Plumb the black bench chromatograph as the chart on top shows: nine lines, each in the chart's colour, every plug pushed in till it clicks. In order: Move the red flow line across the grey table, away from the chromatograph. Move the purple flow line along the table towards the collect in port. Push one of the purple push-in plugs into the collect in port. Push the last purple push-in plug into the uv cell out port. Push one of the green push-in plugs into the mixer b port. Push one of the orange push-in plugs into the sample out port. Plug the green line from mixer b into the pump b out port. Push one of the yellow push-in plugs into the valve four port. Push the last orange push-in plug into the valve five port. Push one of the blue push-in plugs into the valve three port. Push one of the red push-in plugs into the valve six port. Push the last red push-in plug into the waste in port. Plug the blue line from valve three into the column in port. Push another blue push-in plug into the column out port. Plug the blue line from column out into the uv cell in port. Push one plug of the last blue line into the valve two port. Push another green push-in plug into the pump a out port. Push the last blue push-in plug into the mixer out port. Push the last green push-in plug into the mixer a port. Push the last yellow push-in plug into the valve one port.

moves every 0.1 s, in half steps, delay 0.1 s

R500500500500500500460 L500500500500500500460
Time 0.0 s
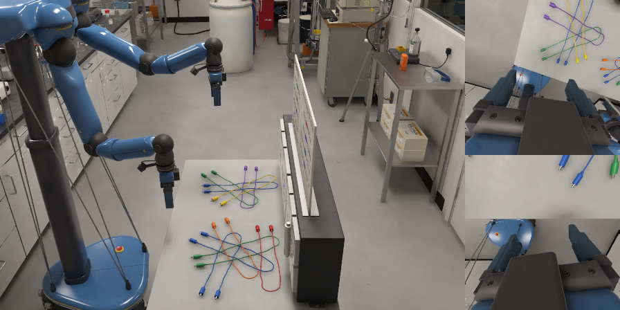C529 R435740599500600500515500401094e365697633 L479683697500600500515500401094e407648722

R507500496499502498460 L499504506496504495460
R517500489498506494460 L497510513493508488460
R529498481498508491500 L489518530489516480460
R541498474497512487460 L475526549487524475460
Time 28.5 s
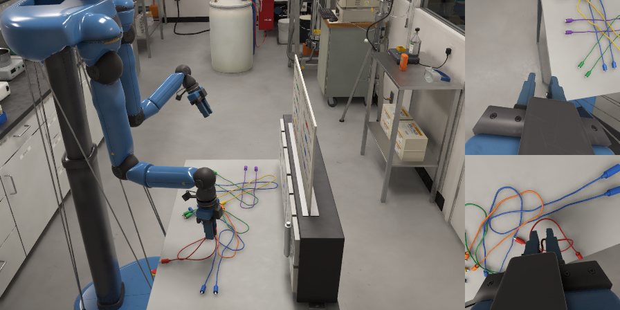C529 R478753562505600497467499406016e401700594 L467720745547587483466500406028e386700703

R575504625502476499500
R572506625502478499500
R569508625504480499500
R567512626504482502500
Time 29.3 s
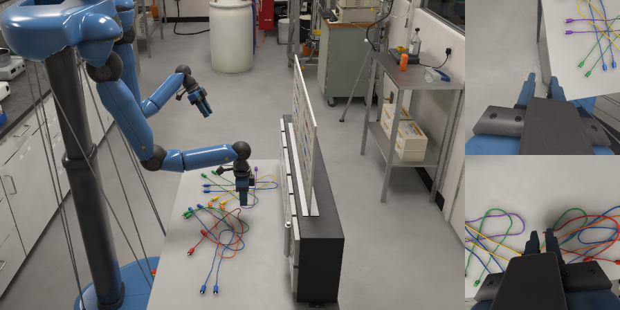C529 R507758616502600499495500400016e425696601 L467720745547587483466500406028e386700703

R515524537500498503500
R503514513
R500502503
hold
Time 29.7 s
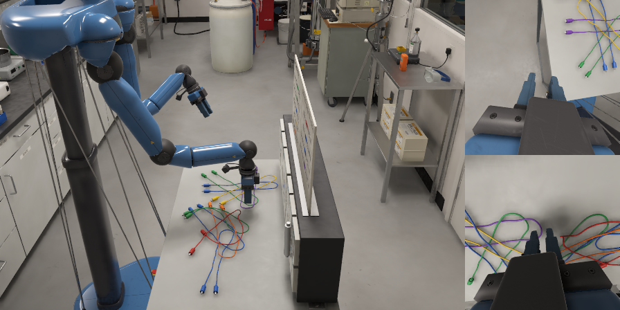C529 R509762623500600499496499400016e432692605 L467720745547587483466500406028e386700703

hold
R497512503503508500500
R494524505503514500500
R494536505500514500500
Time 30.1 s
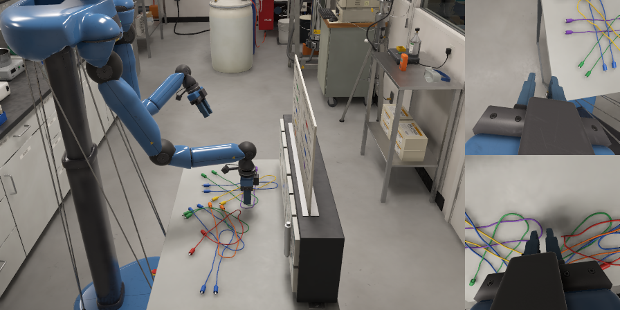C529 R509764624500600501492501400016e432693605 L467720745547587483466500406028e386700703

R497542503500510500500
R498536501
R500524500500502500484
R500512500
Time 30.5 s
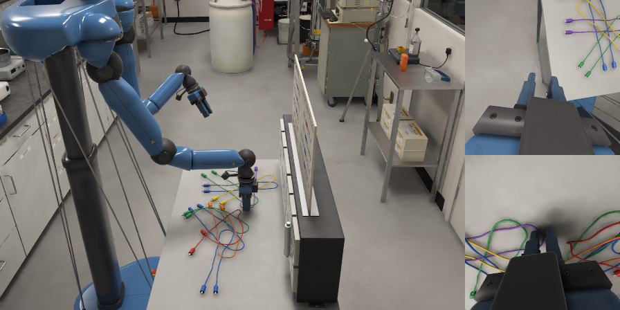C529 R508772624500600501486500401016e433692605 L467720745547587483466500406028e386700703

hold
hold
hold
hold
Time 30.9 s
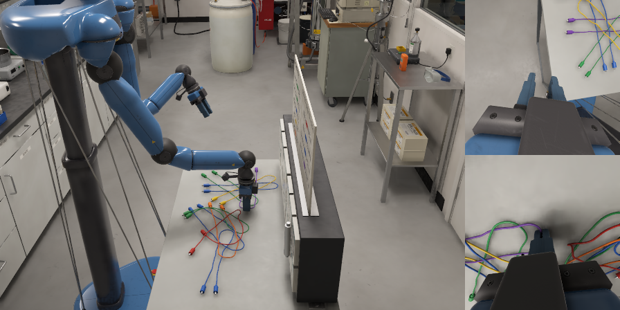C529 R508773624500600500486500401002e434692605 L467720745547587483466500406028e386700703

R501496502
R501482504500498500500
R502464509500496500500
R504436520500494500500
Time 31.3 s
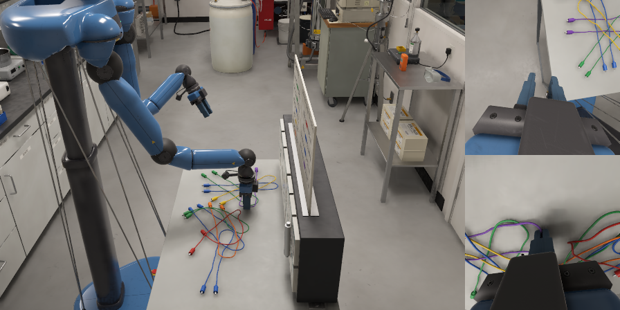C529 R508770625500600500487500401002e433692605 L467720745547587483466500406028e386700703

R505408532500490500500
R506396539500488500500
R506392542500488500500
R505388540502488496500
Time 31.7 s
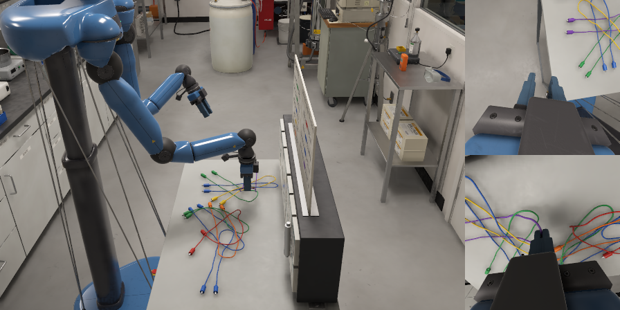C529 R510750632501600501494501400002e433692607 L467720745547587483466500406028e386700703

R502388537504488489500
R499388537509488477500
R496386537513488466500
R492384535515490462500
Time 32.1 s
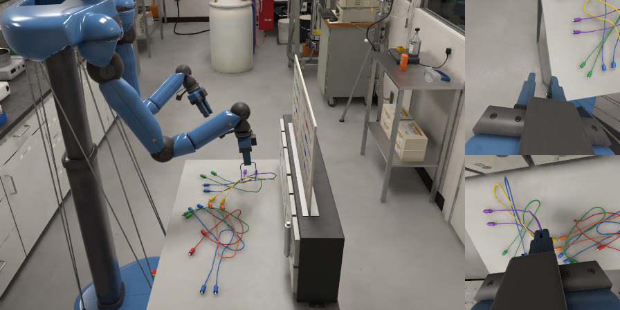C529 R510725641514599506504506400002e432692610 L467720745547587483466500406028e386700703

R493382532515490462500
R493382526515490462500
R494382521516492463500
R495378509516494463500
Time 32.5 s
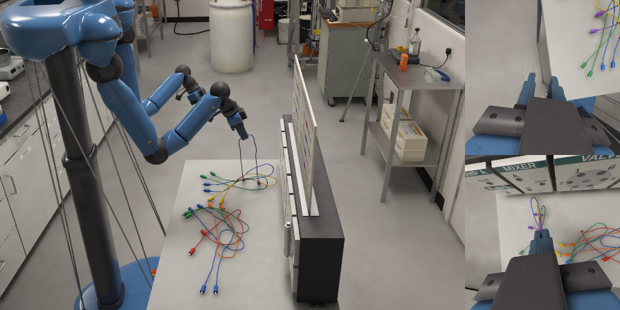C529 R508698647542589519514515402002e426694609 L467720745547587483466500406028e386700703

R493378501515496464500
R491384495513498466500
R491394492513500469500
R495422494509500480500
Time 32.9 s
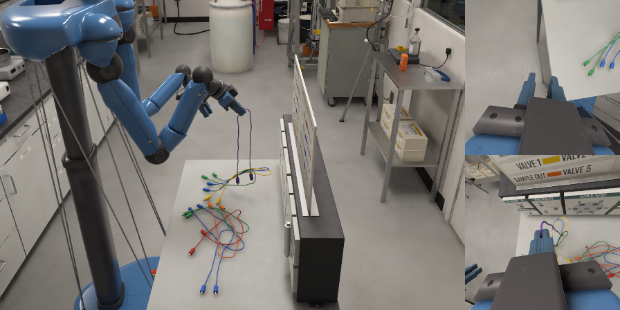C529 R506672647563572530522521405002e426694610 L467720745547587483466500406028e386700703

R497452497504500489500
R502478499
hold
R500500500
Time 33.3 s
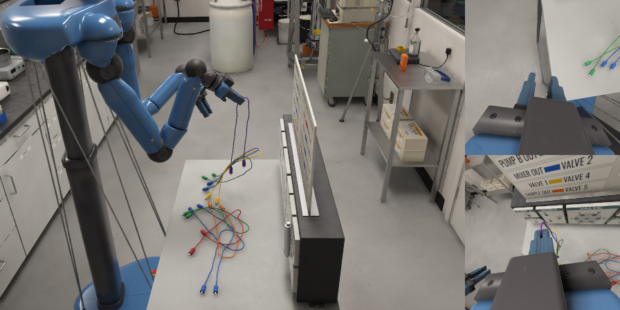C529 R506663647568566532523522405002e429693611 L467720745547587483466500406028e386700703

hold
R497498500502500499500
hold
hold
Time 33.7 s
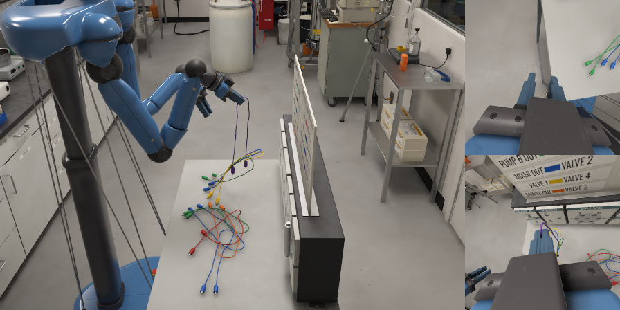C529 R506663647568566532523522405002e429693611 L467720745547587483466500406028e386700703

hold
hold
hold
hold
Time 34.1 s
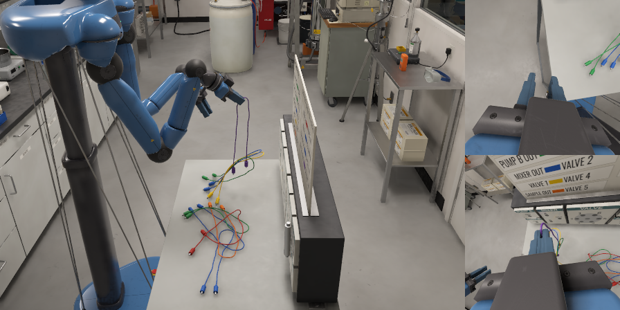C529 R506663647568566532523522405002e429693611 L467720745547587483466500406028e386700703

hold
hold
hold
hold
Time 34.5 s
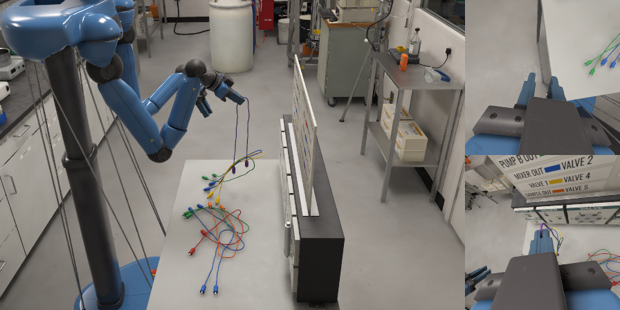C529 R506663647568566532523522405002e429693611 L467720745547587483466500406028e386700703

hold
hold
hold
hold
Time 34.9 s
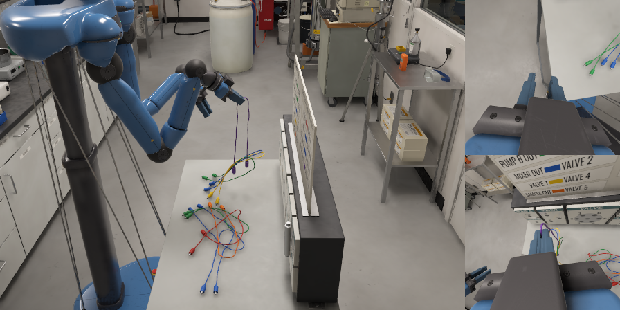C529 R506663647568566532523522405002e429693611 L467720745547587483466500406028e386700703

hold
hold
hold
hold
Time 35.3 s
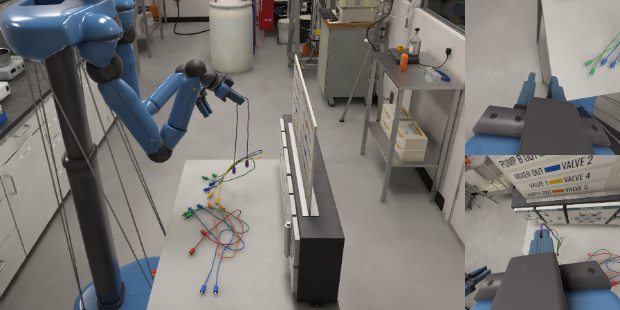C529 R506663647568566532523522405002e429693611 L467720745547587483466500406028e386700703

L507498484500502500472
L519496463499504498500
L533492436493514495500
L546490411488530492500
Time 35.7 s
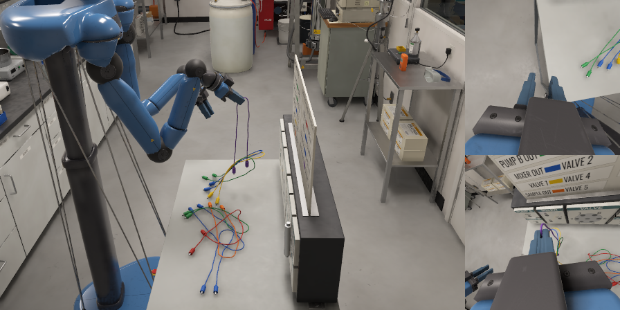C529 R506663647568566532523522405002e429693611 L470720739547586481464500407021e386700703

L554490396480546485500
L556490389472560482500
L555488390469570481500
L556488395469574479500
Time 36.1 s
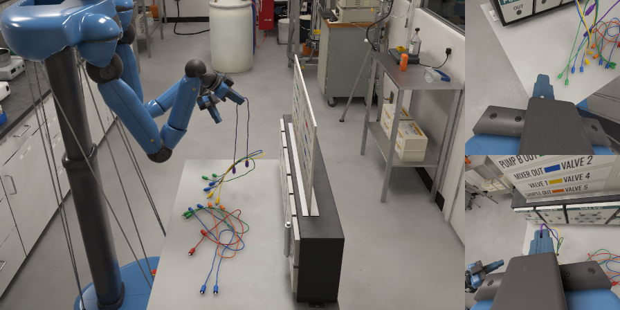C529 R506663647568566532523522405002e429693611 L482718716543575450431492428000e390700706

L554488396468572477500
L553488394469568479500
L553488394472562482500
L554488396477552485500
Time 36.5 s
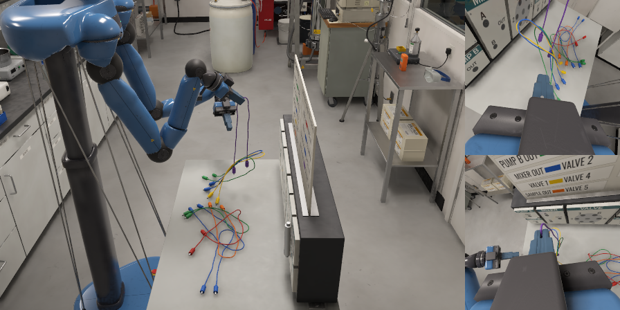C529 R506663647568566532523522405002e429693611 L494716692517555418403494476000e408697712

L549490395485536489500
L540494394491520492500
L521504397495508497500
L505512402
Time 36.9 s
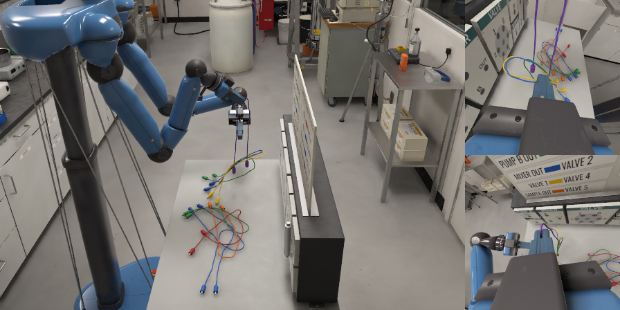C529 R506663647568566532523522405002e429693611 L504714669499546411400500500000e424692710

L497516412
L496518420
L497522433
L498528444
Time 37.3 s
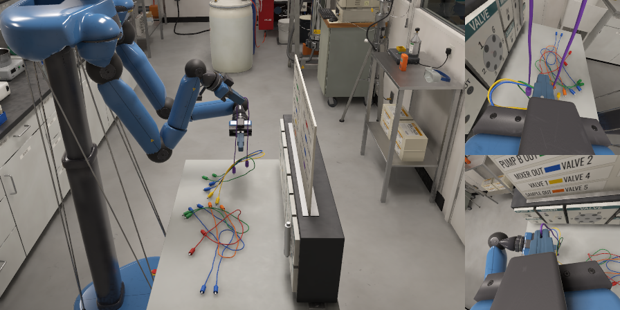C529 R506663647568566532523522405002e429693611 L503718650499545411400500501000e424692704

L498542463
L498556481
L498562494
L497562500
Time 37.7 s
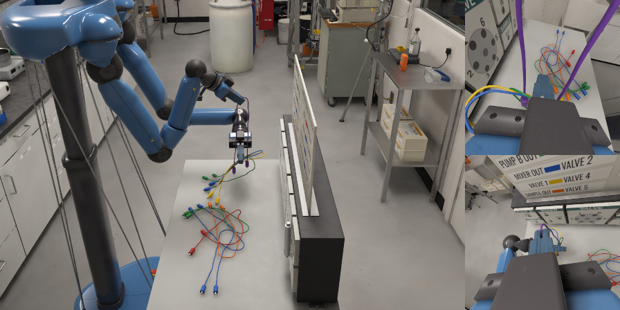C529 R506663647568566532523522405002e429693611 L503729643499545411400499500000e424692701

L498562501
L498564501
L498564501
L498560501
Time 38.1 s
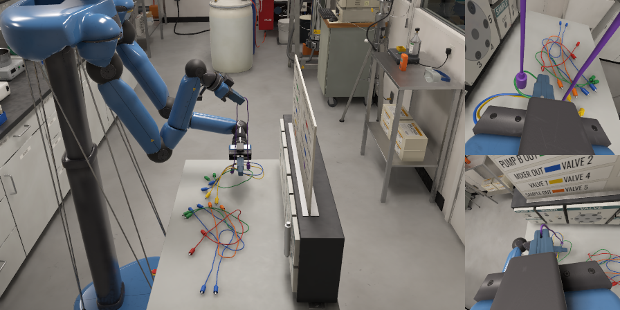C529 R506663647568566532523522405002e429693611 L503743643499545411400499500000e427691700

L498552501
L498538501
L498520501
L500506500
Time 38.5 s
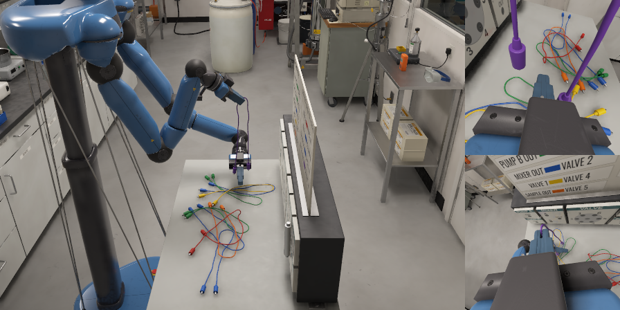C529 R506663647568566532523522405002e429693611 L502753643500545411400500500000e433687700

hold
hold
hold
hold
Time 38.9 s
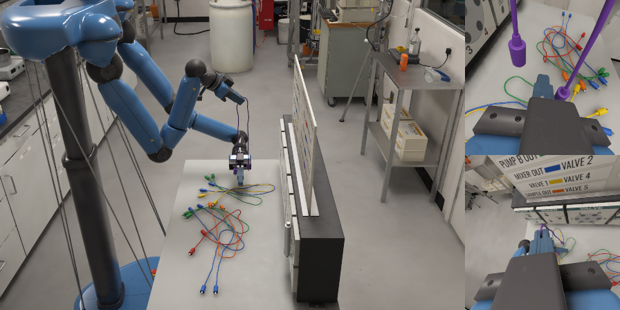C529 R506663647568566532523522405002e429693611 L503754643500545411400500500000e434687700

hold
hold
hold
hold
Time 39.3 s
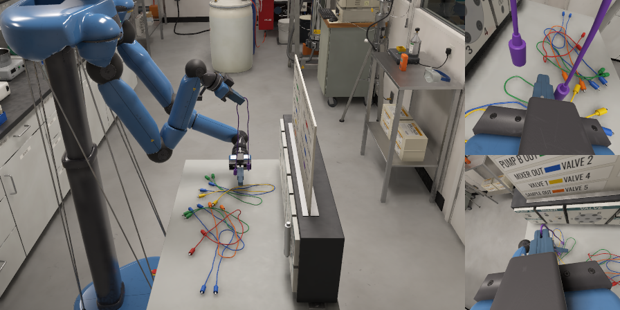C529 R506663647568566532523522405002e429693611 L503754643500545411400500500000e434687700

hold
hold
hold
hold
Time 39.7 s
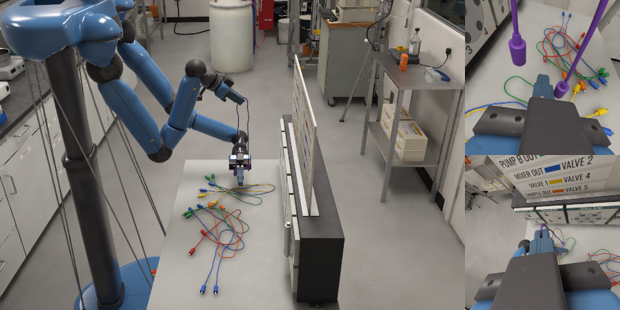C529 R506663647568566532523522405002e429693611 L502754643500545411400500500000e434687700

hold
hold
hold
hold
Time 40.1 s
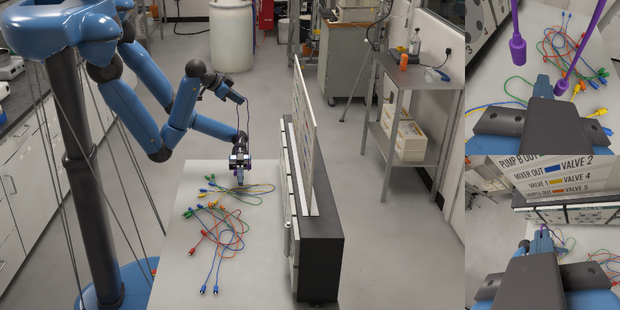C529 R506663647568566532523522405002e429693611 L503754643500545411400500500000e434687700

hold
hold
hold
hold
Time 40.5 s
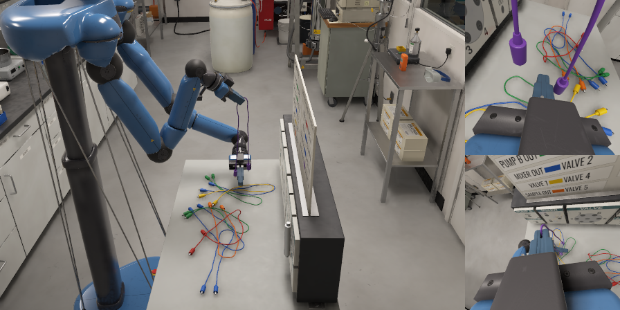C529 R506663647568566532523522405002e429693611 L503754643500545411400500500000e434687700

hold
hold
hold
hold
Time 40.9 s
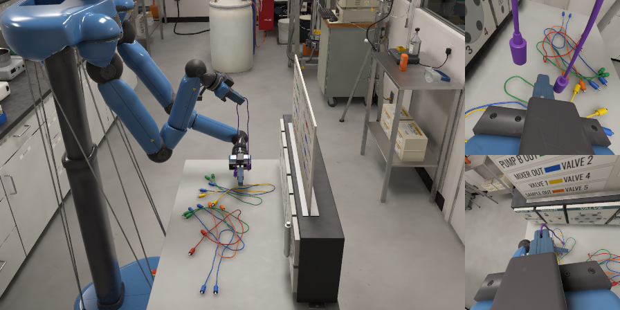C529 R506663647568566532523522405002e429693611 L503754643500545411400500500000e434687700

hold
hold
hold
hold
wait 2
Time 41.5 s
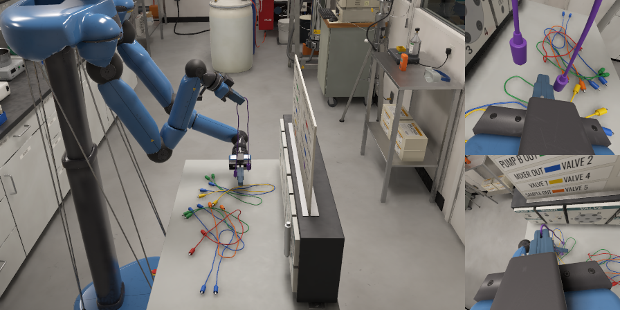C529 R506663647568566532523522405002e429693611 L503754643500545411400500500000e434687700

hold
hold
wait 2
R500500497500500497500
R501500494505500488500
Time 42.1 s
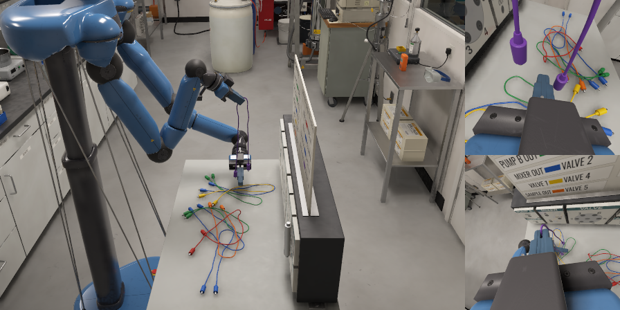C529 R506663647568565532523522405002e429693611 L503754643500545411400500500000e434687700

R500500487511502475500 L498498501500500500528
R499502477516504463500 L499486508
R500502472520506452500 L501476517500500497500
R498500463521508447500 L498466533
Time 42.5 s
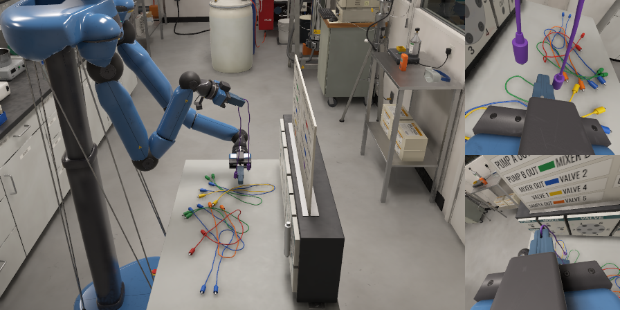C529 R507663643581546536527526407002e416698604 L503752644500545411400500500006e432688700

R496502451521512447500 L491454552503498497500
R497504446521514449500 L488450564506496498500
R497506427514518460500 L478454577510490500500
R498510400507526476500 L468462594517482502500
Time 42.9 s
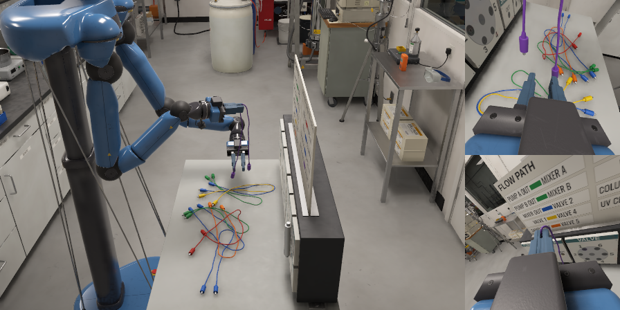C529 R506664632594508532529529409002e387700593 L501742656503549413400502497028e423692704

R501512382503532487500 L461468607522474505500
R503512368501534494500 L456470619525464508500
R502512358500538503500 L454472626527456511500
R498512356500540516500 L455474631526452515500
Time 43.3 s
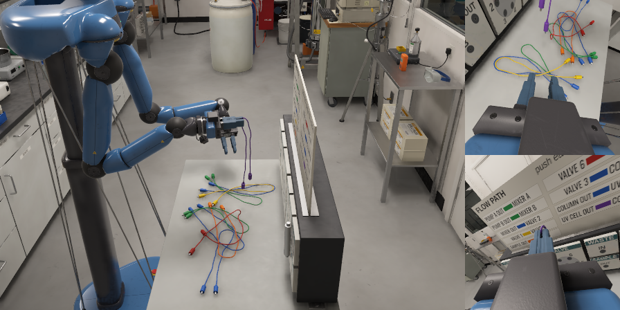C529 R506667605600499510510529405002e375698594 L491735682520564426403500474028e404698707

R496512356502540524500 L456474635523448515500
R493512356504538527500 L457472636520444515500
R490512356505538525500 L456470635518440516500
R487512355502538519500 L453470635517440514500
